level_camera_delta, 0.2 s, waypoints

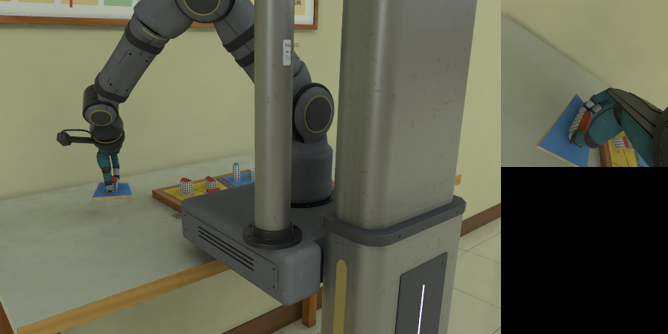R -312 299 944, 0 100 0, -16 0 99, 33, tips 12 16 104, 18 61 105, 3 62 105. Base. Camera 378, 0 27 96, 100 0 0

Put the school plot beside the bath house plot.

R537492539500476499486t500503500i500497499m500499499 B500501500
